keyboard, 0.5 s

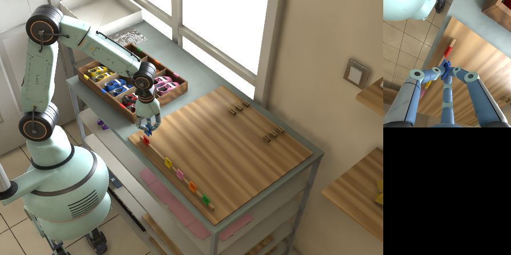R -147 1205 1182, 1 100 1, 77 -2 63, 2, tips 0 -13 146, 5 4 147, -5 4 146. Base. Camera 2144, 1 71 70, 100 -1 0

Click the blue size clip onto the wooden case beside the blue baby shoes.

> a86 w115 i2 q2 l3 z22 thumb 0 4 -3 index -4 -2 -6 middle 4 -2 -5
